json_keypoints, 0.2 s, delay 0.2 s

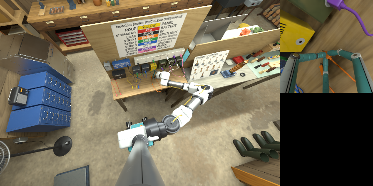R 641 -357 16, 58 11 -81, -79 -15 -59, 6, tips 0 -7 196, 11 4 198, -10 3 198. Base. Camera 37 -24 1048, 37 -9 -93, -24 -97 0
{"arm": {"points": [571.7, -370.2, 113.2, 651.5, -355.1, 23.9, 630.9, -359.0, 8.7], "thumb": [0.0, -6.6, 196.2], "index": [10.7, 3.7, 198.1], "middle": [-9.6, 3.1, 197.8]}, "base": [0.0, 0.0, 0.000]}

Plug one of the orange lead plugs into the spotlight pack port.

{"arm": {"points": [571.8, -371.0, 119.8, 652.4, -355.8, 31.1, 629.4, -360.1, 14.1], "thumb": [0.0, 5.1, 192.4], "index": [-11.2, -6.3, 189.1], "middle": [11.8, -7.4, 188.4]}}
